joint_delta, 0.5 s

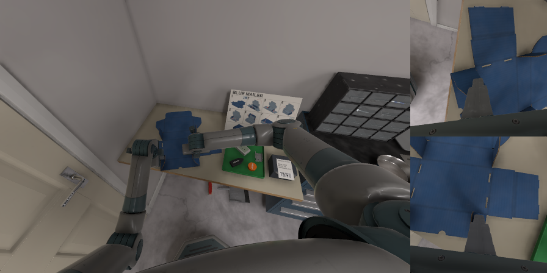R joints 59 24 -93 101 34 -78 90, 606 -60 72, 41 1 -91, -8 -100 -5, 0. L joints 15 1 -15 103 3 -93 101, 619 129 73, 40 -8 -91, 91 -7 41, 0. Torso joints 924. Base. Head -12 50. Camera 130 -17 794, 63 -13 -77, -21 -98 0

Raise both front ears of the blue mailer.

R453496499443462622496500 L476488521434551594481501 B500500500
